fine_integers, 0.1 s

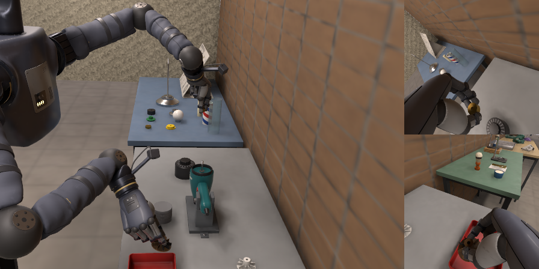R 485 -200 112, 49 15 -86, 29 -96 0, 4, tips 15 33 124, 15 61 125, 6 45 63, -10 43 56, -22 42 51. L 536 318 276, 0 0 -100, -24 -97 0, 12, tips 16 -33 124, 23 -59 125, 6 -61 125, -10 -43 56, -22 -42 51. Camera 612 -1001 735, -5 92 -39, 100 8 5
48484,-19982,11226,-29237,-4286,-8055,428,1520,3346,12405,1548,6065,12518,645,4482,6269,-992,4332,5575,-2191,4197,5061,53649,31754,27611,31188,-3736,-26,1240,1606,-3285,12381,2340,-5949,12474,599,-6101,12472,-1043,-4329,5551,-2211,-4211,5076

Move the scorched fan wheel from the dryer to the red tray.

47752,-23055,9293,-29581,-3424,-7920,0,1654,4560,12024,1773,4749,12087,639,4434,6327,-1013,4315,5562,-2130,4158,5084,53642,31774,27583,31178,-3744,-24,35,1843,-5500,11567,2173,-4998,12129,564,-4846,11922,-1066,-4362,5529,-2157,-4164,5105
